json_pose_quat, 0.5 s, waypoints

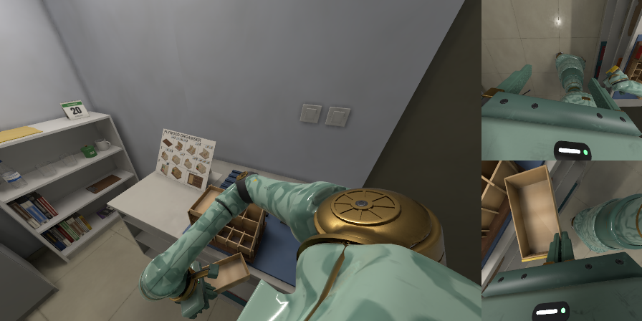R 277 -163 75, -24 -37 -90, -88 48 4, 2. L 402 219 461, 0 0 -100, 0 -100 0, 110. Base. Head -51 33. Camera 95 -70 663, 52 -66 -54, -78 -62 0
{"right": {"position": [0.277, -0.163, 0.075], "rotation": [0.202, 0.502, -0.835, 0.099], "gripper": 0.002}, "left": {"position": [0.402, 0.219, 0.461], "rotation": [0.001, -1.000, 0.000, 0.001], "gripper": 0.110}, "base": [0.000, 0.000, 0.000], "head": [-0.898, 0.574]}

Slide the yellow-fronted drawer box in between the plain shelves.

{"right": {"position": [0.357, -0.128, 0.081], "rotation": [0.179, 0.665, -0.704, 0.174], "gripper": 0.000}, "left": {"rotation": [0.000, -1.000, 0.000, 0.001]}}
